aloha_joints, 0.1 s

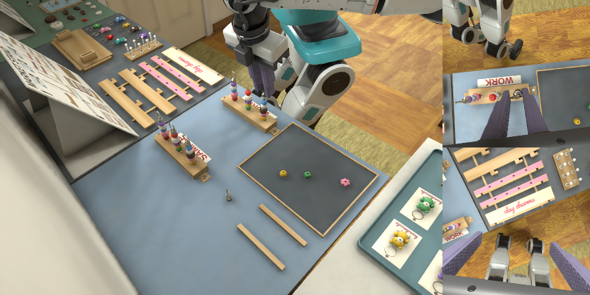R joints 105 0 -78 88 104 -102 90, 367 69 262, 0 0 -100, 0 -100 0, 128. L joints 71 96 -71 123 106 -95 -118, 260 386 123, -21 -17 -96, -56 83 -2, 23. Torso joints 345. Base. Camera 423 913 565, -5 -64 -77, -98 18 -8
[1.236, 1.672, -1.246, 2.153, 1.842, -1.657, -2.055, 0.18, 1.828, 0.006, -1.364, 1.530, 1.823, -1.783, 1.578, 1.00, 0.345, 0.000, 0.000, 0.000]

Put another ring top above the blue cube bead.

[1.226, 1.673, -1.254, 2.155, 1.831, -1.640, -2.058, 0.12, 1.828, 0.006, -1.364, 1.529, 1.823, -1.783, 1.578, 1.00, 0.345, 0.000, 0.000, 0.000]
